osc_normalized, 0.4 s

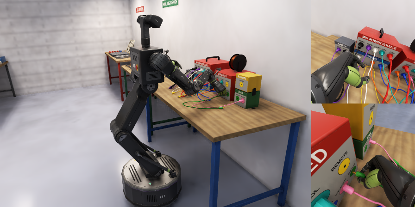R 634 -107 861, 51 20 -84, 9 -98 -18, 4, tips 17 32 124, 16 58 125, 6 45 63, -10 43 55, -22 42 50. L 461 353 1017, 42 -66 -62, -85 -53 -1, 19, tips 15 -23 124, 15 -70 126, 6 -43 74, -10 -40 66, -21 -39 60. Base. Camera -497 -1579 1457, 32 88 -34, 93 -36 -5

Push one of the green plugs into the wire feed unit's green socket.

[0.000, 0.000, 0.000, 0.000, 0.000, 0.000, 1.00, 0.003, 0.057, -0.032, 0.014, -0.049, -0.028, 0.000, 0.000, 0.000, 0.000, 0.000, 0.000, 0.000, 0.000, 0.000, 0.000, 0.000, 0.000, 0.000, 0.000, 0.000, 0.62, 0.000, 0.000, 0.000, 0.000, 0.000, 0.000, 0.000, 0.000, 0.000, 0.000, 0.000, 0.000, 0.000, 0.000, 0.000, 0.000, 0.000, 0.000]
